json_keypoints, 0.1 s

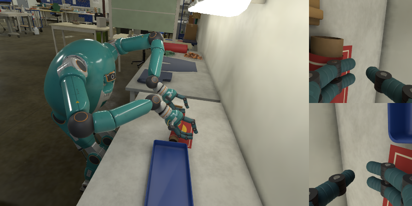R 668 -267 63, 84 3 -55, -55 -2 -84, 15, tips 0 -16 145, 12 16 147, -12 16 146. L 620 -60 72, 83 3 -55, 55 3 83, 14, tips 0 16 146, 12 -15 147, -12 -14 147. Base. Camera 588 -943 554, -14 87 -47, 98 20 8
{"right": {"points": [567.6, -270.2, 128.9, 677.5, -266.3, 77.8, 658.1, -266.9, 48.2], "thumb": [0.0, -16.4, 145.5], "index": [11.5, 16.1, 146.7], "middle": [-11.5, 15.9, 146.2]}, "left": {"points": [519.5, -63.3, 138.3, 628.8, -59.4, 86.3, 610.3, -60.3, 58.1], "thumb": [0.0, 16.1, 145.8], "index": [11.5, -15.0, 146.8], "middle": [-11.5, -14.4, 147.2]}, "base": [0.0, 0.0, 0.000]}

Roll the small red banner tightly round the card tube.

{"right": {"points": [562.1, -271.0, 139.7, 672.0, -267.1, 88.6, 653.0, -267.8, 59.5], "thumb": [0.0, -17.1, 145.6], "index": [11.5, 16.0, 146.7], "middle": [-11.5, 15.4, 146.7]}, "left": {"points": [520.2, -63.2, 136.0, 629.6, -59.2, 84.1, 610.8, -60.1, 55.6], "thumb": [0.0, 16.1, 145.9], "index": [11.5, -14.8, 146.9], "middle": [-11.5, -14.7, 147.3]}, "base": [-0.2, 0.1, 0.000]}
